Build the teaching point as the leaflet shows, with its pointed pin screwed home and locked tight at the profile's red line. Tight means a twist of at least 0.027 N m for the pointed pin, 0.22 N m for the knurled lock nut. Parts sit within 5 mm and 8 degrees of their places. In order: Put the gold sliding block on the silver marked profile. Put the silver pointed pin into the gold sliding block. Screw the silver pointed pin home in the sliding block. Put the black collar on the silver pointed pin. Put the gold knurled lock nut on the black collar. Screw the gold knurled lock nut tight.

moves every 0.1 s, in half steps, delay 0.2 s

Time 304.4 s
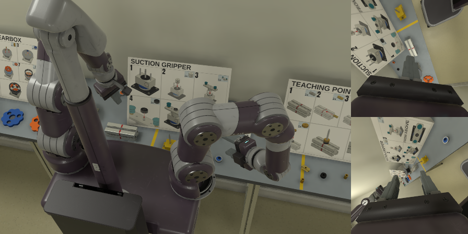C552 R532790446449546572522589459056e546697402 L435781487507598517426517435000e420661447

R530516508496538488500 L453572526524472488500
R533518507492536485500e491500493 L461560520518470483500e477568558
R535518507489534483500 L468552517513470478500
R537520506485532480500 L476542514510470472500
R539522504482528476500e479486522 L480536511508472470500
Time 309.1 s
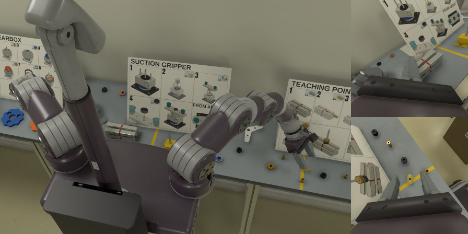C552 R612841455543582463438497422056e552743444 L415830505568526569554545429000e367748476

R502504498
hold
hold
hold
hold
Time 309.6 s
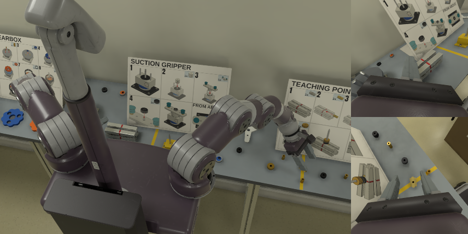C552 R613844455547579461437500422056e551748444 L415830505568526569554545429000e367748476

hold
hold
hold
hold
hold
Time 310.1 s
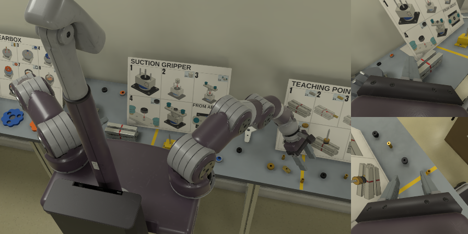C552 R613844455547579461437500422056e551748444 L415830505568526569554545429000e367748476

R496500499502494510500 L497514494
R492502499505490521500 L497532492500498500500
R490500500511486529500 L497540492
R488500500513484530500 L497536494
R488500502517482530500 L497528496
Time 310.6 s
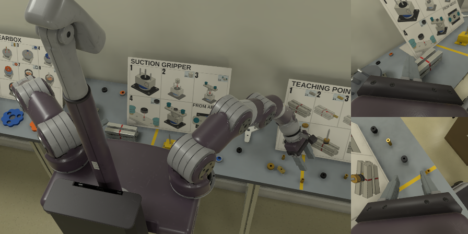C552 R612844455543583464440497420056e553745444 L414834505567526569555545430000e367752475

R488500502519480529500 L500520498
R488500502521480529500 L500514500
R486500502522478527500 L502512500
R486500502524476523500
R486498504525472516500
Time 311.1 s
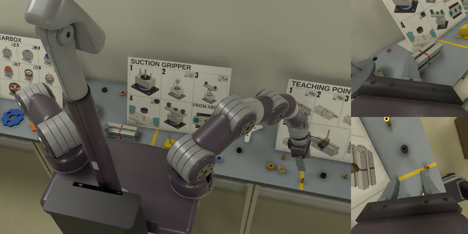C552 R609844456524596484455496411056e560736439 L414840504567525570555545430000e368758473

R486496504522470509500
R488494502518468497500
R490494502516470483500
R490494502514474475500
R492492501513478470500e477488485
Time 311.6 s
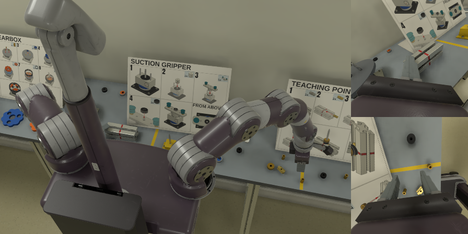C552 R606844457516599507479510403056e564730433 L414840504567524570556546431000e368759473

R492492499511480468500e471498482
R490494500508478470500
R490494500506474475500
R486494502510470484500
R482494503515466496500
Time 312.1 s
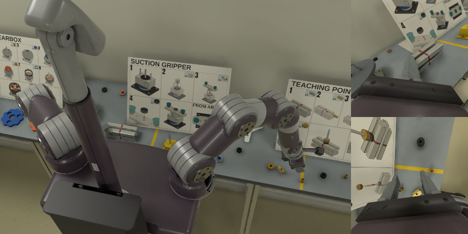C552 R604843456539589523508522403056e559727429 L414840504567524570556546431000e368759473

R480496503519466505500
R480496503520468511500
R482496503521470515500
R482496503521468517500
R482496501519468517500
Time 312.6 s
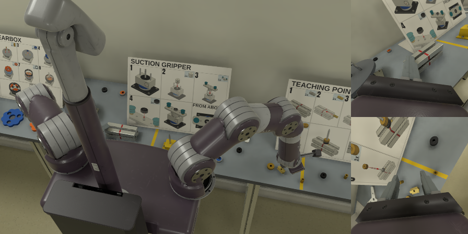C552 R600841457532584544533534412056e564727423 L414840504567524570556546431000e368759473

R482496499515466518500
R484496499511466517500
R484496499509464517500
R483496497506464515500
R485498494502462514500
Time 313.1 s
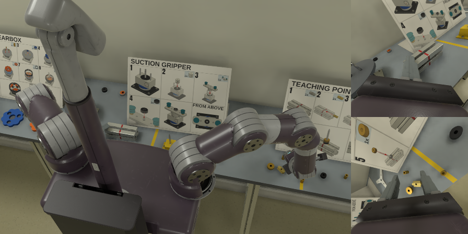C552 R595840457501578563552554433056e574731414 L414840504567524570556546431000e368759473

R485498494496462511500
R485498494491464507500
R487498494491468506500
R489500496492470501500
R493500497504458485500
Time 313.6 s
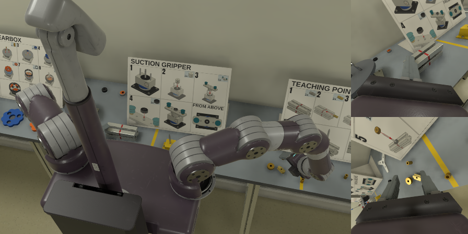C552 R592840456474577558564559450056e576735414 L414840504567524570555546431000e368759473

R498498500519442467500
R498498500530434459500
R498498500532432457500
R498498502530434457500
R498498502530434457500
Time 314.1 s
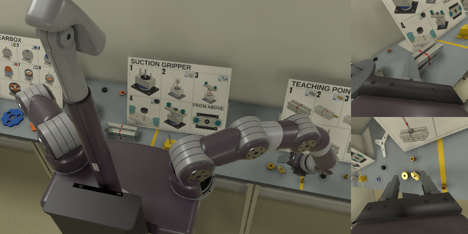C552 R591840455465579551588546488056e576736416 L414840504567524570556546431000e368759473

R498500502530432457500
R498502500528436461500
R498512500518460475500
R498524500507486491500
R498520502
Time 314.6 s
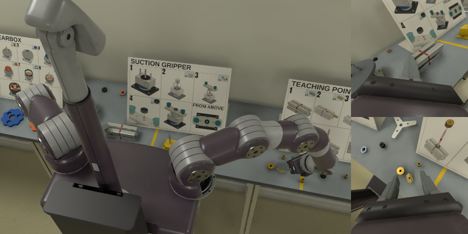C552 R591840455466579551586505551056e575737416 L414840504567524570556546431000e368759473

R498506502500500500500
hold
R498498500
hold
hold
hold
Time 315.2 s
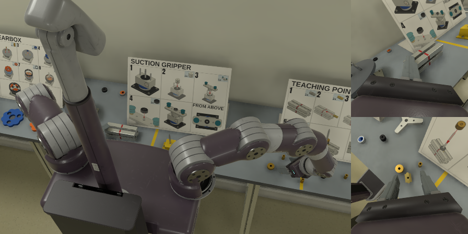C552 R591844455465579551583500556056e575741415 L414840504567524570556546431000e368759473

hold
R497498505
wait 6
R490514502500500500478
R484530501
R484536501
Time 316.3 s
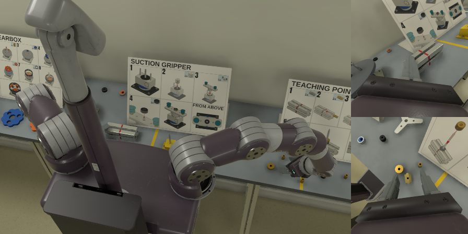C552 R590844456465579551583500556056e575741416 L414840504567524570556546431000e368759473

R492532499500502498500
R496524501
R498514500
R498506500
hold
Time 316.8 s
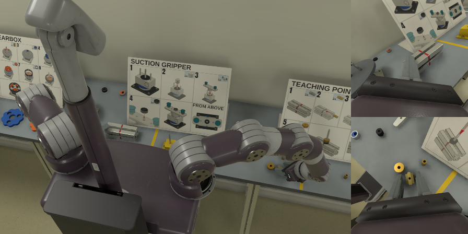C552 R588852456466579551583500556034e573748416 L414840504567524570556546431000e368759473

hold
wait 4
R498500500500498500500
R498498500500496500490
hold
hold
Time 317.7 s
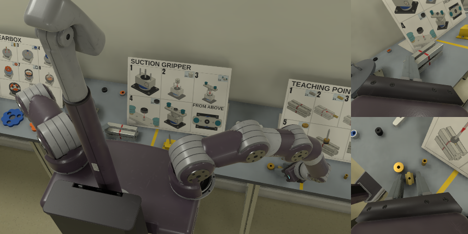C552 R588852456466579551583500556034e573748416 L414840504567524570556546431000e368759473

hold
R498498502500500500497
hold
hold
R500500500500500498497
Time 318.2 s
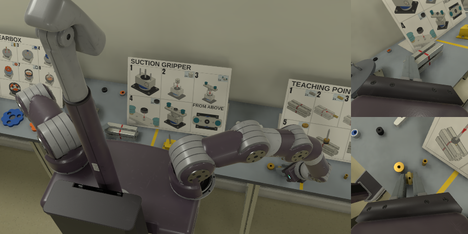C552 R588852455465579551582500557021e573749416 L414840504567524570556546431000e368759473

hold
R498500500498500500497
R498500500498500500497
R498500502500500500490
hold
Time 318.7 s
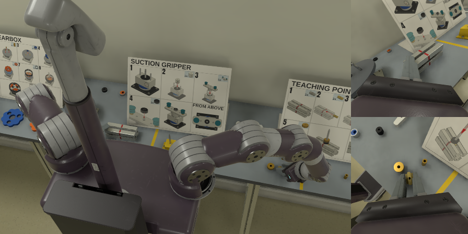C552 R588852455465579551582500557020e573748416 L414840504567524570556546431000e368759473

R498482500
R498452500
R499422504500498500500
R497400509500494500500
R495394519500492502500
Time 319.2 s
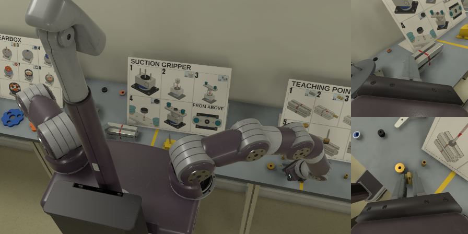C552 R588848455466579551582499557020e574744416 L414840504567524570556546431000e368759473

R491394536498490502500
R490402554498488502500
R490406568500488502500
R487410575500488502500
R485414575500490500500
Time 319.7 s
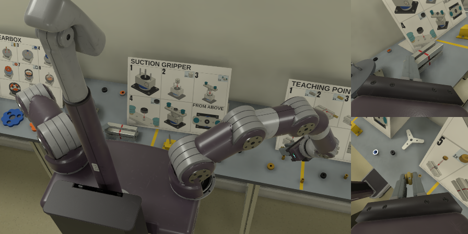C552 R587823462463579548579499562020e572720421 L414840504567524570556546431000e368759473

R477418574500490500500
R463424575502490502500
R444434571502488502500
R429448564500488500500
R414462556500490500500
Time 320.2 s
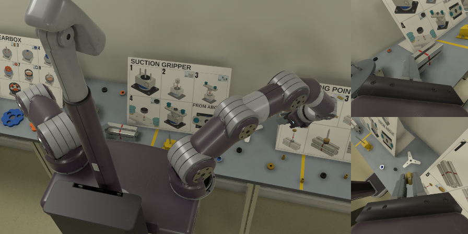C552 R582801481458579544572500569020e564707431 L414840504567524570556546431000e368759473

R402478548500490502500
R395490539500490502500
R392496535500488502500
R390498533500488500500
R390500532500490500500
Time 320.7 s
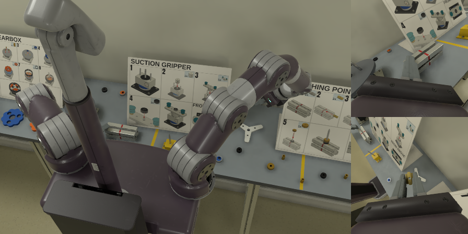C552 R560792495454579540565500576020e552697441 L414840504567524570556546431000e368759473

R392500531500490502500
R392500531500488502500
R392498533502488500500
R392500531502490500500
R392500531500490502500
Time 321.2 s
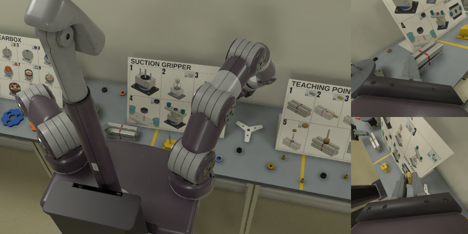C552 R531792504450579535557500582020e537693449 L414840504567524570556546431000e368759473

R392500533500490502500
R394500533500490502500
R390500533500490500500
R391504529500490500500
R393512525502490502500
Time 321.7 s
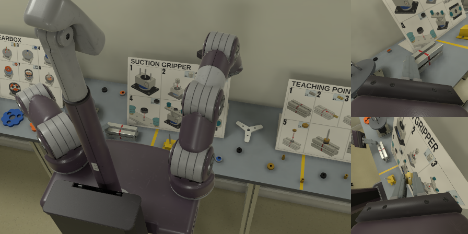C552 R503792513447579530549500587020e521692456 L414840504567524570556546431000e368759473

R397526514502490502500
R401544501500490502500
R414562483500490500500
R433578470502490500500
R446588456502490502500
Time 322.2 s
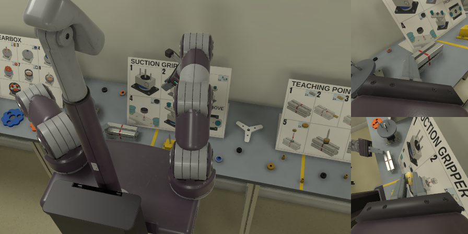C552 R475797519444579525541500591020e505698462 L414840504567524570556546431000e368759473

R460592450500490502500
R467594446500490500500
R467596444500490500500
R475574457500492500500
R490538477
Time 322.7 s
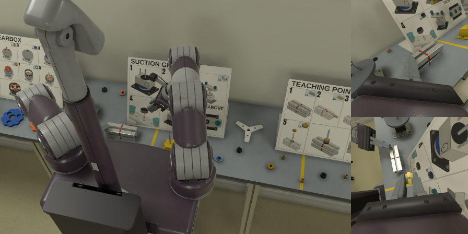C552 R461819508442579519532500595020e497713465 L414840504567524570556546431000e368759473

R501510494
hold
hold
hold
hold
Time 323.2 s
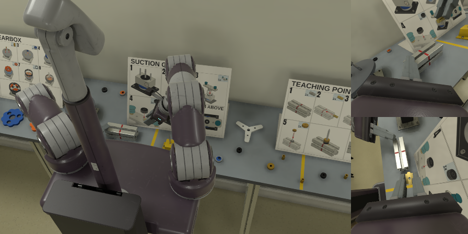C552 R458829503441579517528500596020e494721465 L414840504567524570556546431000e368759473

R502502500
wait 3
R487534482500496500500e489526508
R472566466500492500500e477552510
R467570471502494500500
R469552485502496500500
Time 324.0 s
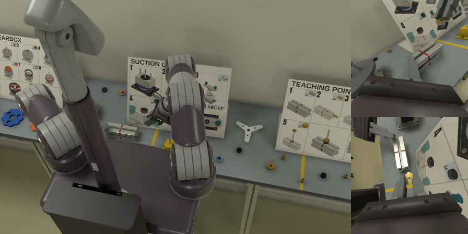C552 R456834500441579516526500596020e492727466 L414840504567524570556546431000e368759473

R481526495
hold
R500500500
hold
hold
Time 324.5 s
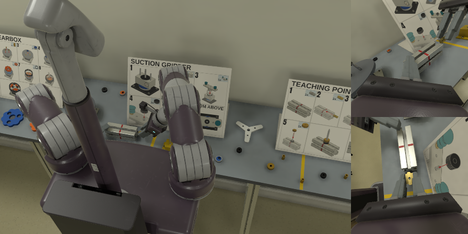C552 R451843498440579515524499597020e489733466 L414840504567524570556546431000e368759473

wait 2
R496500503
R491500506500500502500
R487500506
R487500506
R491498506
R492498503
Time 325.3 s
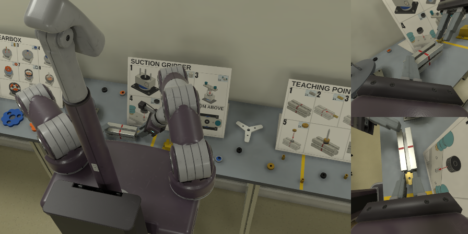C552 R449844499440578515524499597020e488734466 L414840504567524570556546431000e368759473

R494500501
R496502501
R498502500
R498502500
R498502500
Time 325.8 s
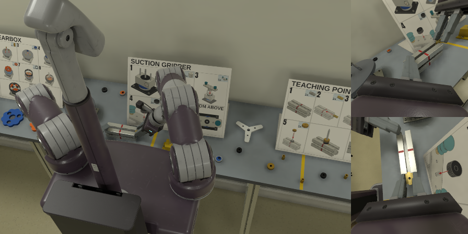C552 R447844499440578515524499597020e487734466 L414840504567524570556546431000e368759473

R498502500498502500500
R498502500496500501500
R500502500496500501500
R498500500502500500500
R498500500508500499500
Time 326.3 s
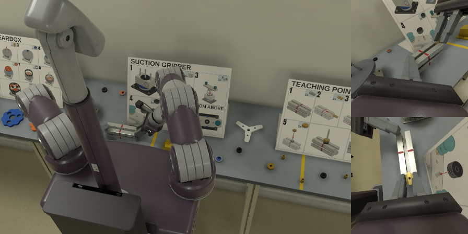C552 R446844500440578514524501597020e486735466 L414840504567524570556546431000e368759473

R498500500504500499500
R500500500498500500500
R500500500496500501500
hold
hold
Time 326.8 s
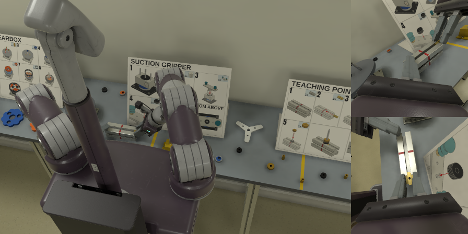C552 R446844500440578516524499597020e486735466 L414840504567524570556546431000e368759473

R498500500
R494500501
R492500501
R494500501
hold
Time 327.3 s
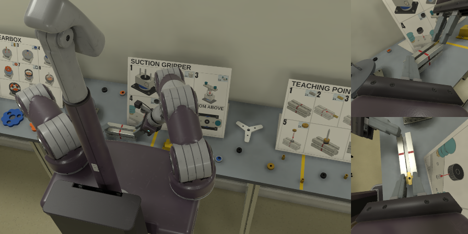C552 R445844500440578515524500597020e486735466 L414840504567524570556546431000e368759473

R494500501500500500510
hold
hold
R502500500 L500500500500500500500
R502500500
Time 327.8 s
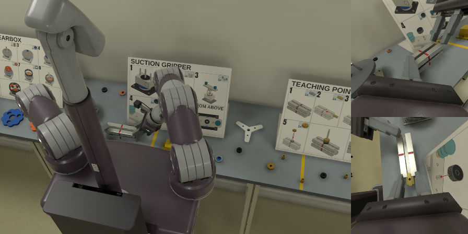C552 R445844500440578515524500597030e485735466 L414840504567524570556546431000e368759473

L500500500
hold
R502500498500500500497
R506484497500502500500
R512460496498504500503
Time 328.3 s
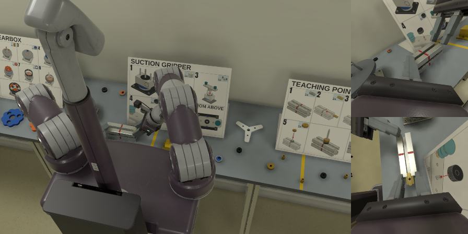C552 R445844500440578515524500597030e485735466 L414840505568523570556546431000e368760473

R516450498496514499500
R514460498491526497500
R510470498490534498500
R510474498490538498500
R510476498491538497518
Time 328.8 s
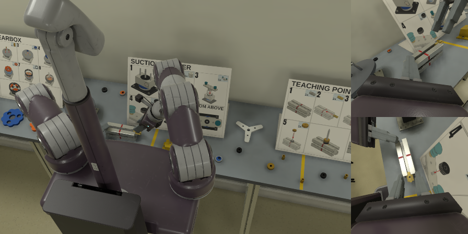C552 R447835500443580520537503593030e486725465 L414840505567523570556546431000e368759473

R510476500491538497500
R512476500491538497500
R512476500493538495500
R512476498493538495500
R512476498493538497500
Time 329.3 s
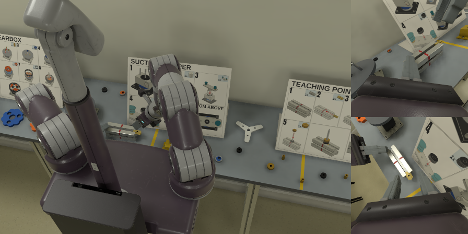C552 R450829500454583531567509574048e483717460 L414840505567523570556546431000e368759473

R514478496493538497500
R519482495493538497500
R523484492491538497500
R525488492492538499500
R525492490490538500500
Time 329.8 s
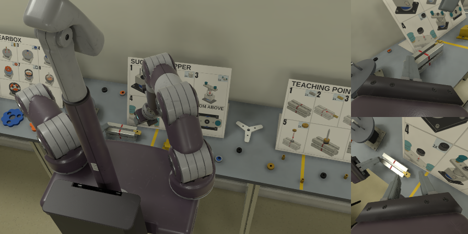C552 R454823500469586540588511545048e480710454 L414840505567523570556546431000e368759473

R526494488490538500500
R526496488490538502500e499488494 Le498500500
R527496490490538504500
R529498489489538506500
R528498487489536506500
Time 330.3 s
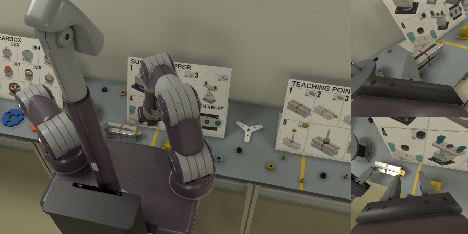C552 R461822497483590540599516507048e480705450 L414840505568523570556546431000e368759473

R534498483482532503500
R543500477475524496500
R552502472468516491500
R556502469466512487500
R554502471466510489500
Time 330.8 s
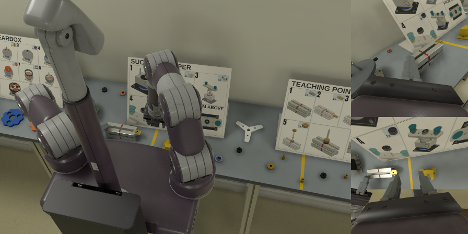C552 R469822492491595529597515480048e482703450 L414840505568523570556546431000e368759473

R552504472466510489500
R539510476472504492500
R522518486483494495500
R507520493491490497500
hold
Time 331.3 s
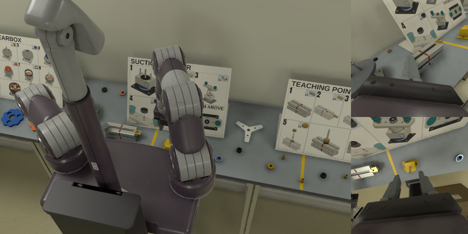C552 R481824486499600502596501472048e487703455 L414840505568523570556546431000e367759473

R502502498
hold
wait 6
R502496498
hold
hold
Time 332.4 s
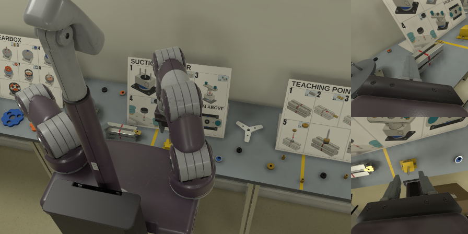C552 R481826485500600500597500475048e487706456 L414840505568523570556546431000e367759473

hold
R497516496500498500478 L502506500
R493534495 L502510500
R493542497 L502512500
R498542500
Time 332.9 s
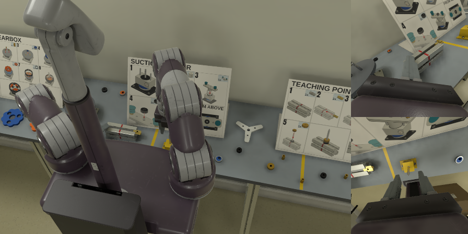C552 R480829485500600500597500476026e486709457 L414840505568522570556546431000e368760473

R500542502
R502540502
R500528500
R500518500
hold
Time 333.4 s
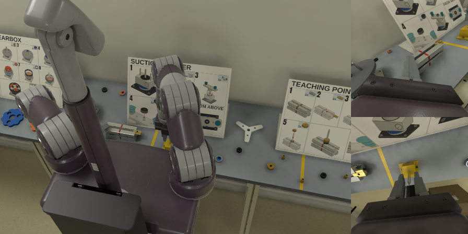C552 R480839485500600499597500476026e486717459 L414840505568521570556546432000e368761473

hold
hold
R500500500500500500474
hold
hold
hold
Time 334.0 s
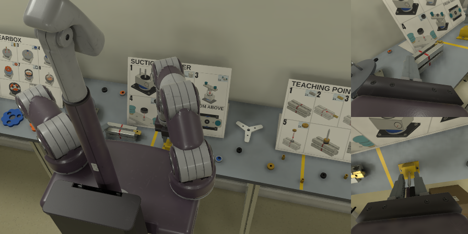C552 R480841485500600500597500476026e485719460 L414840505568521570556546432000e368761473

R502494502
R502470502
R498442502
R485420506
R468420515
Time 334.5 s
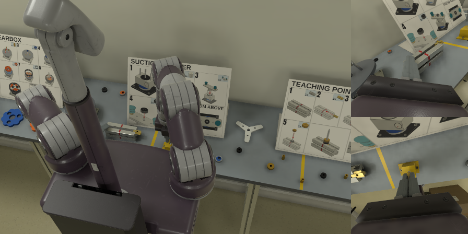C552 R480838485500600500597500476006e486717459 L414840505568521570557546432000e368761473

R438452528
R411486540
R402506546500500500500
R408510543
R428514532
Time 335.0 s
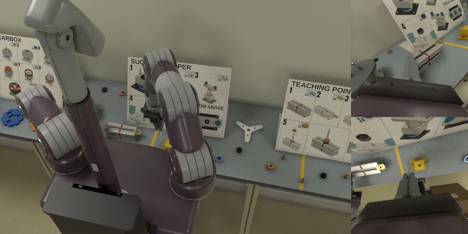C552 R468824490501600499597499476006e479708457 L414840505568521570556546432000e368761473

R454518519
R478514512
hold
hold
hold
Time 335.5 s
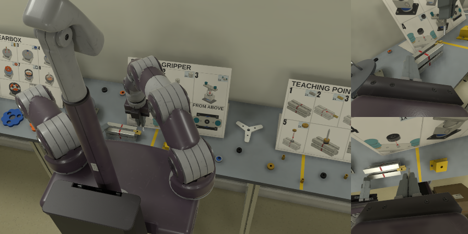C552 R452828498500600500597499476006e470717458 L414840505568521570557546432000e368761473

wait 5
R500500502
hold
hold
hold
R502508502
R504518501
